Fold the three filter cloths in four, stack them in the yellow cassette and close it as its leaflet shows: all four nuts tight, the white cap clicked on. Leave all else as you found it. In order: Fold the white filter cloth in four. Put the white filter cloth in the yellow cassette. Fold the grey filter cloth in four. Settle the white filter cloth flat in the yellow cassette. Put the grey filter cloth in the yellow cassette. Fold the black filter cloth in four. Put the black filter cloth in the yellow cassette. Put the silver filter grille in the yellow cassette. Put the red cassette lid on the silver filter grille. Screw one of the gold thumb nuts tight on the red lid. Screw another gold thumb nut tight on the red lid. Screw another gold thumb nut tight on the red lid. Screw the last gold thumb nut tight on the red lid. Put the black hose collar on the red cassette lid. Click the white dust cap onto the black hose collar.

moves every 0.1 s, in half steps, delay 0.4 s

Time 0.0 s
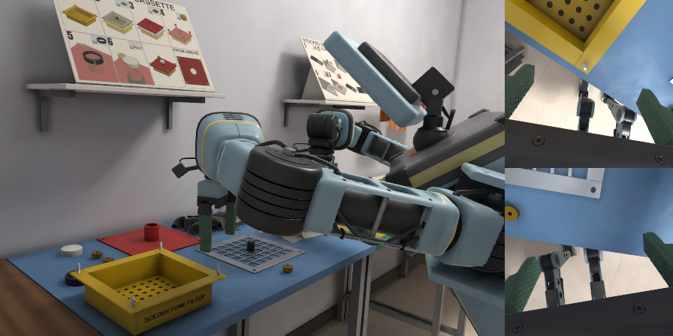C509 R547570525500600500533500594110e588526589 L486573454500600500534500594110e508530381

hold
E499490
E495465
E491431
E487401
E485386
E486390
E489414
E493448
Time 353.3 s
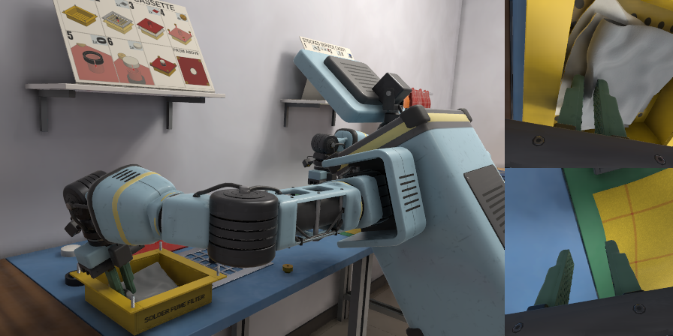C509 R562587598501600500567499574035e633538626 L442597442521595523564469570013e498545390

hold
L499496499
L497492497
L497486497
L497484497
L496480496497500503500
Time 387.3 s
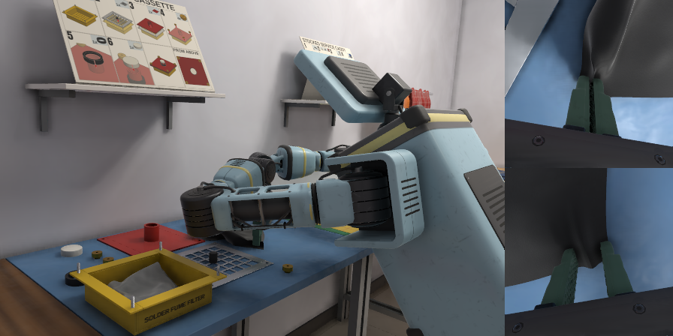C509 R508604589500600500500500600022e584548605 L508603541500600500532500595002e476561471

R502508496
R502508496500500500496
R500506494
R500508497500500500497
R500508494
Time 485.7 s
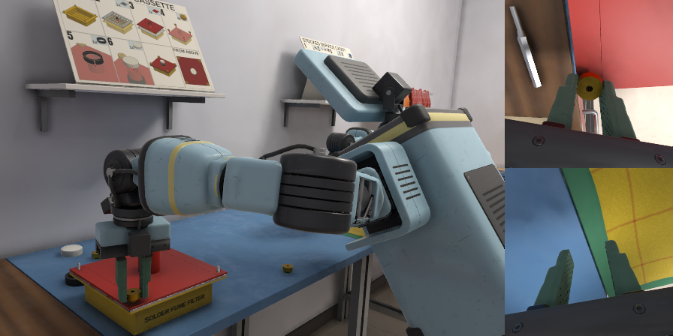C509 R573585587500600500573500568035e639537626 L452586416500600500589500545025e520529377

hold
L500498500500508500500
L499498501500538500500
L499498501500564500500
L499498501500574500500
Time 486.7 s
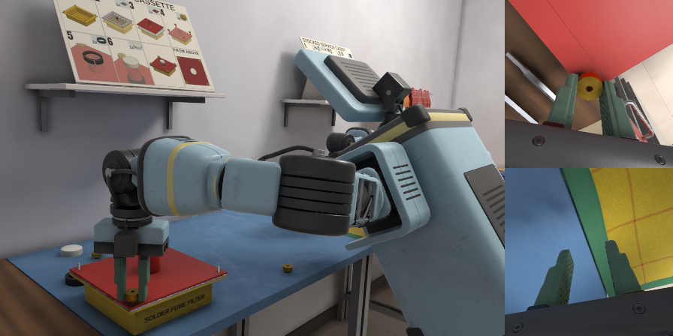C509 R573585586500600500573500568035e639537626 L452586416500600500599500485025e519530377

L500500503500576500500
L500500503500576500500
L500500503500576500500
L500500503500576500500
L500500503500576500500
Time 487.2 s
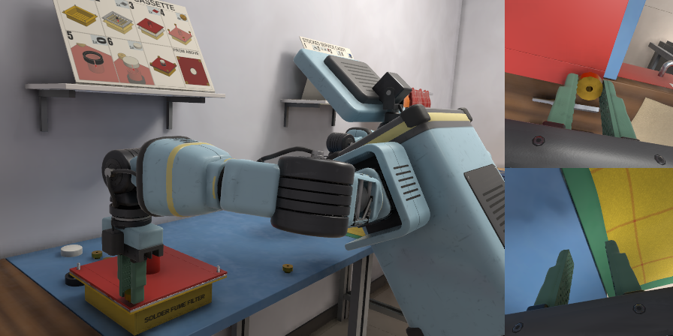C509 R573585587500600500573500568035e639537626 L452586416500600500565501424025e519530377

L500500503500554500500
L501498501500524500500
hold
hold
L500500500500500500514
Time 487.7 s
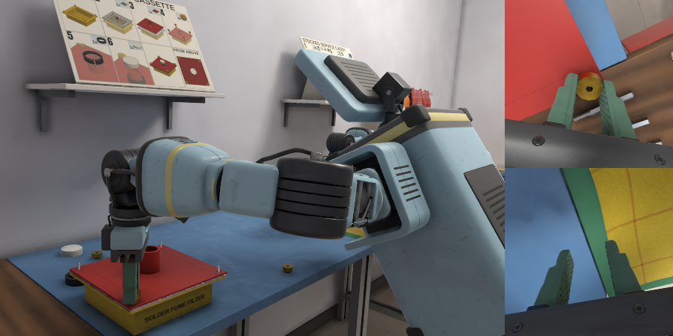C509 R573585586500600500573500568035e639537626 L451586416500600501502501400025e519531377

hold
hold
L500500500
hold
hold
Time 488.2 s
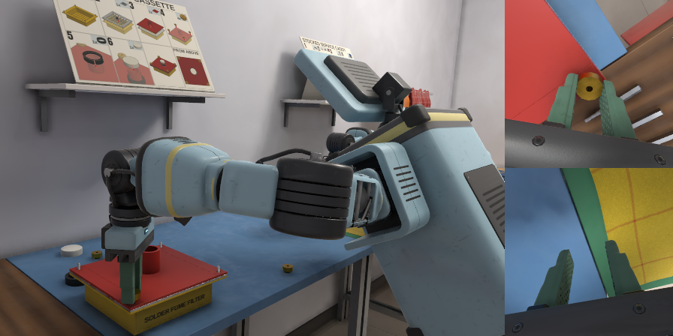C509 R573585587500600500573500568035e639537626 L451586416500600501496501400031e519531377

L500500500500488500500
L501500499500450500500
L503500500500416500500
L503500500500400500500
L501498501500400500500
L500498500500400500500
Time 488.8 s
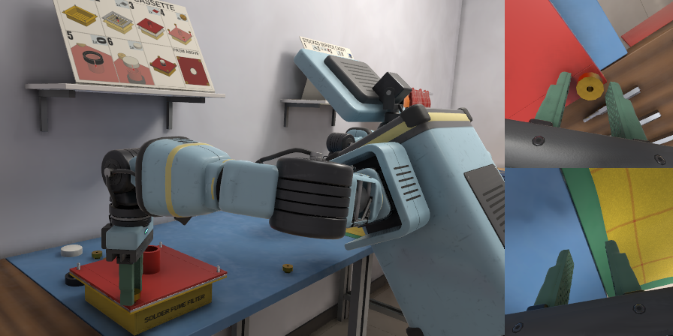C509 R573585587500600500573500568035e639537626 L451586416500600501511501401039e519530377

L500500500500398500500
L500500500500400500500
L501500499500400500500
L501500499500398500500
L500500500501398501500
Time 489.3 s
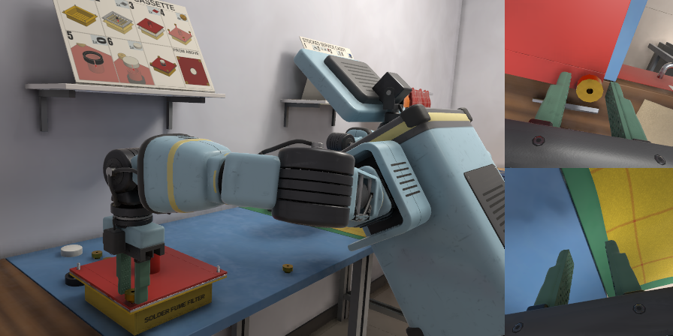C509 R573585587500600500573500568035e639537626 L452586416500600500586500449039e519527377

L500498500501400501500
L500500500500400500500
L500500500500398500500
L500500500500398500500
L500500500500400500500
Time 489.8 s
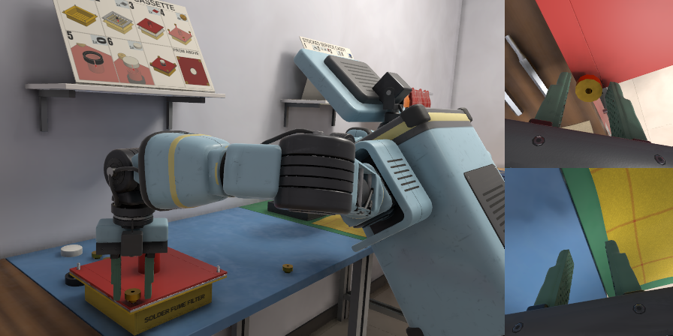C509 R573585587500600500573500568035e639537626 L452586416499600500592501539039e520523378

L499500499500400500500
L499498499501418501500
L500498500501456501500
L500500500500488500500
hold
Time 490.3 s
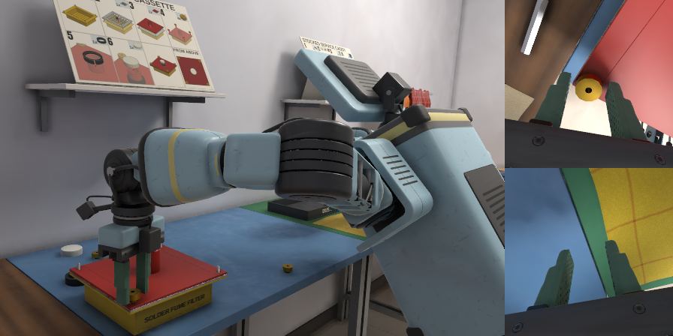C509 R573585587500600500573500568035e639537626 L452586416500600499524501597039e519519380

hold
hold
L501500501500500500496
hold
L500500500500500500496
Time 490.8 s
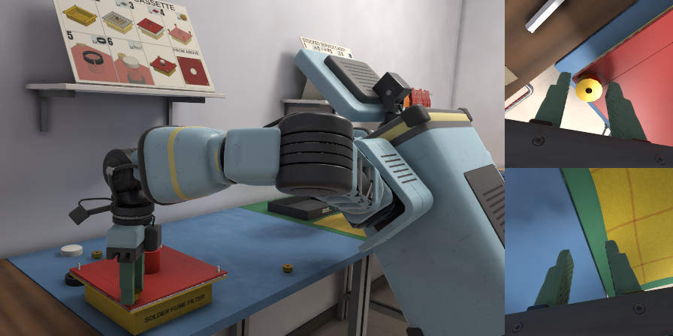C509 R573585587500600500573500568035e639537626 L452586416500600499504501600039e520518380

hold
L501500499500500500496
hold
L500500500500500500496
hold
L500500500500500500496
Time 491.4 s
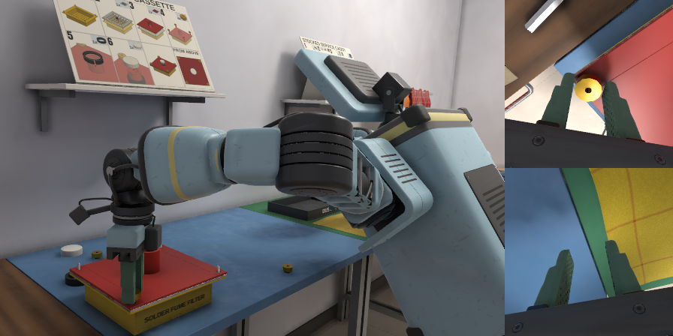C509 R573585587500600500573500568035e639537626 L452586416500600499504501600027e520518380

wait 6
L499500499500514500500
L499500499500546500500
L499500499500572500500
L500500500500580500500
L500500500500580500500
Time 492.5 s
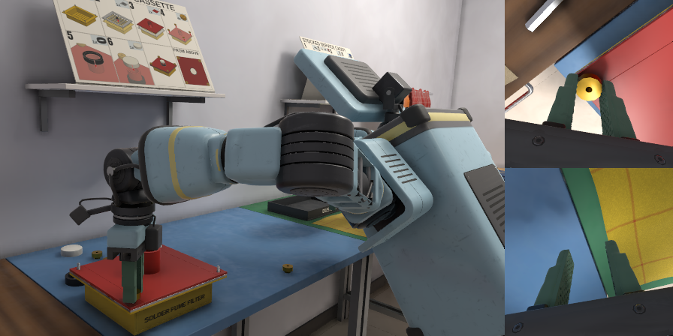C509 R573585587500600500573500568035e639537626 L452586416500600499505501600025e520518380

L500500500499580499500
L499500499499582499500
L499502499500580500500
L499502499500580500500
L500502500500580500500
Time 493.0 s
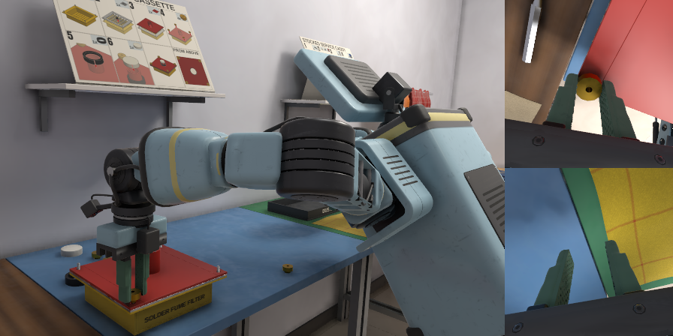C509 R573585587500600500573500568035e639537626 L452586416500600500565500576025e520521379

L500502500500582500500
L500502500500582500500
L500500500500580500500
L501500501499580501500
L501500501500580500500
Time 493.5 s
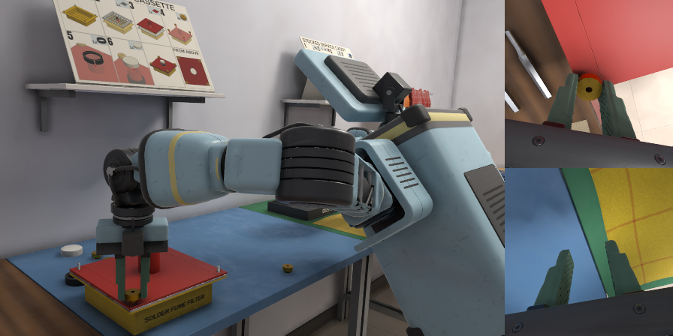C509 R573585587500600500573500568035e639537626 L452586416500600500599500511025e520523378

L501500501500580500500
L500500500500580500500
L500500500499582499500
L500500500500580500500
L500500500500582500500
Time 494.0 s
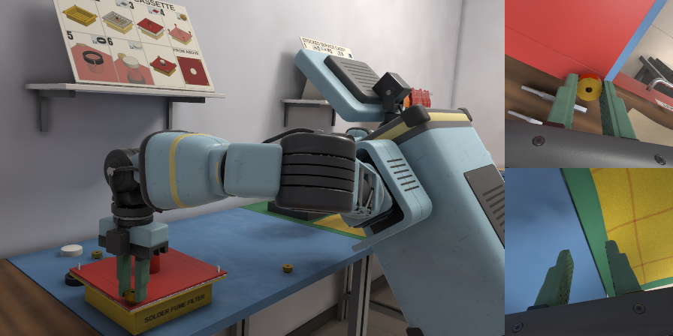C509 R573585587500600500573500568035e639537626 L452586416499600500581501441025e520524378

L501500501500582500500
L501500501500566500500
L501500501500534500500
hold
hold
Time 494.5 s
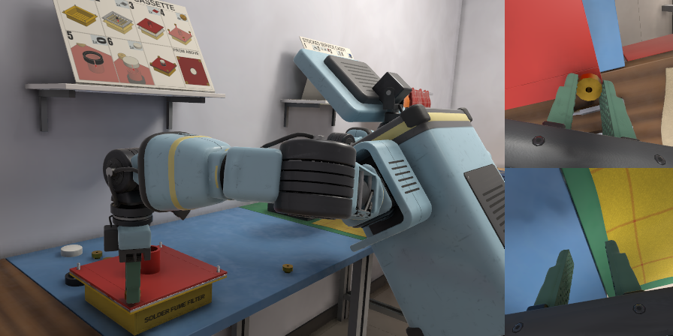C509 R573585587500600500573500568035e639537626 L452586416500600501518501402025e520526377

L500500500500500500514
hold
hold
hold
hold
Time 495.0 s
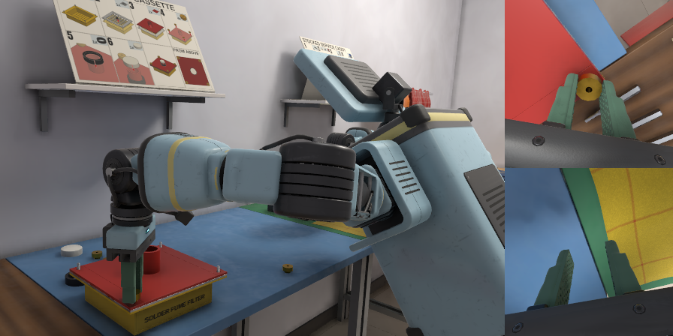C509 R573585587500600500573500568035e639537626 L452586416500600501496501400025e520526377

L500500500500480500500
L500500500500442500500
L500500500500412500500
L500498500500402500500
L500498500500400500500
L500500500500398500500
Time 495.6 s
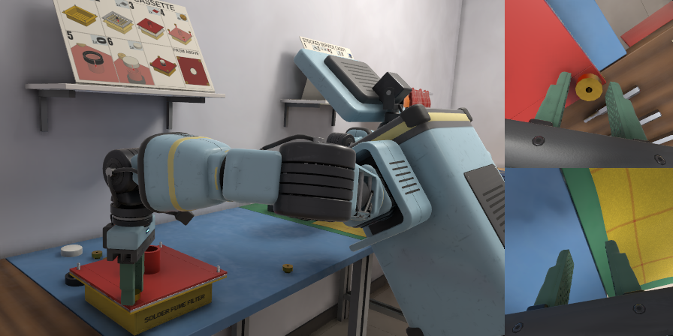C509 R573585587500600500573500568035e639537626 L452586416500600501507501400039e520525378

L500500500501398501500
L500500500501398501500
L500500500500398500500
L500500500500400500500
L500500500500400500500
